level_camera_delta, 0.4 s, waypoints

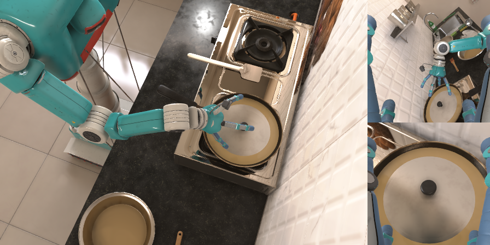R 168 943 420, 81 54 22, -20 61 -77, 126, tips 0 -73 124, 73 0 123, 0 85 117, -78 0 121. L 54 637 781, -29 7 -95, -96 -5 29, 126, tips 0 73 123, 73 0 123, 0 -73 123, -73 0 123. Camera 1220, 2 92 40, 100 -2 0

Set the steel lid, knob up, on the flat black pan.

R456458487499500505500t500501500i500500500m500488506r504500501 L500500500
